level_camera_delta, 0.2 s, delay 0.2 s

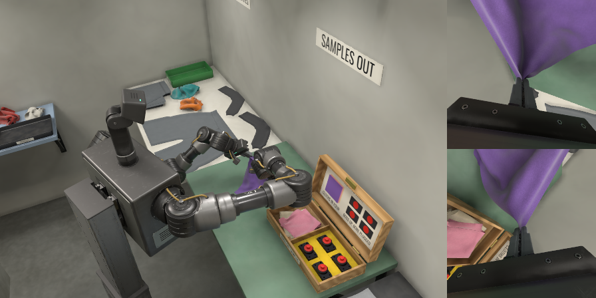R 147 1191 1316, 44 72 54, -7 -57 82, 2. L 7 1194 1477, 59 71 37, -80 57 19, 2. Base. Camera 1376, -6 61 79, 100 9 0

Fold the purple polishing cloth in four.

R503500497500500498498 L499499502501500500498
